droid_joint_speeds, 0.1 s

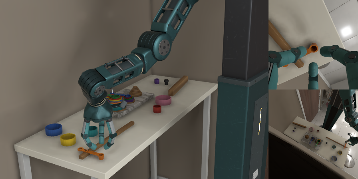R joints -82 35 47 -30 -110 -50, 191 419 57, 0 0 -100, -62 79 0, 29, tips 0 -23 153, 20 11 152, -20 11 152. Torso joints 782. Base. Camera -588 1151 590, 62 -72 -31, -77 -64 -3

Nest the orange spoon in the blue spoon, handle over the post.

[0.00, 0.02, -0.05, 0.00, 0.02, 0.01, 0.80, 0.000, 0.000, 0.000, 0.000, 0.000, 0.000, 0.000, 0.000, 0.000, 0.000, 0.000, 0.000, 0.00]
